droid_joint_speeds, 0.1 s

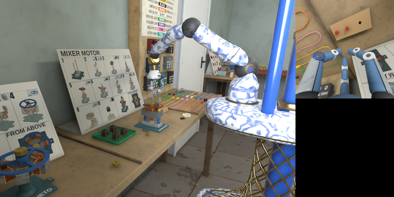R joints -27 52 -46 85 37 62 -60, 580 -25 113, -5 -4 -100, 83 55 -7, 18, tips 0 -17 146, 15 9 146, -15 9 147. Torso joints 554. Base. Camera -37 1170 412, 47 -85 -25, -87 -49 3

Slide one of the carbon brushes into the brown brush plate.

[0.65, 0.30, 0.29, -0.46, 0.03, -0.07, -0.64, 0.86, 0.000, 0.000, 0.000, 0.000, 0.000, 0.000, 0.000, 0.000, 0.000, 0.000, 0.000, 0.000, 0.00]
